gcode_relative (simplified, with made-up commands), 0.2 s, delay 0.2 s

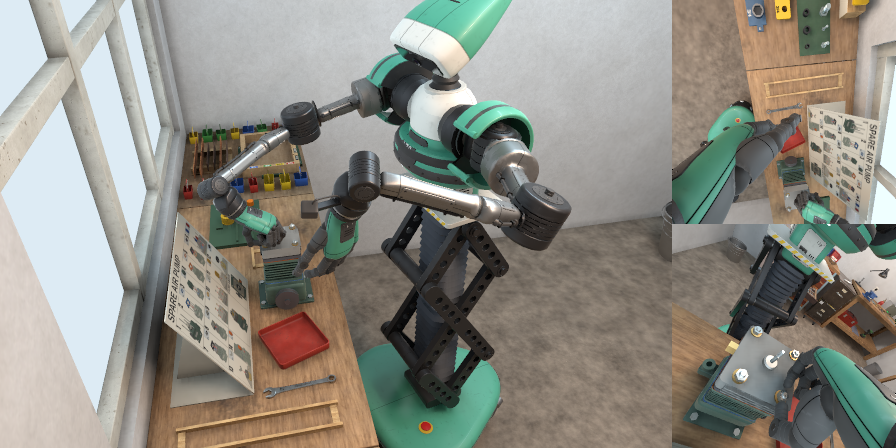R 486 -59 191, -1 1 -100, -93 36 1, 9, tips 17 30 106, 18 64 108, 6 43 74, -10 40 66, -21 39 59. L 501 301 451, 32 -85 -41, 8 -41 91, 10, tips 69 -88 87, 29 -109 120, 5 -116 127, -18 -110 121, -41 -93 104. Base. Camera 769 1110 1057, -32 -77 -56, -91 40 -4

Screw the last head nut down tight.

T1 G91 G1 X0.2 Y-0.2 Z-0.4 A-0.1 B0.0 C-0.7 S1.7
T1 M100 (thumb) 0.0 2.5 0.0
T1 M100 (index) 0.0 -2.4 0.0
T2 G91 G1 X0.0 Y0.0 Z0.0 A0.0 B0.0 C0.0 S9.7
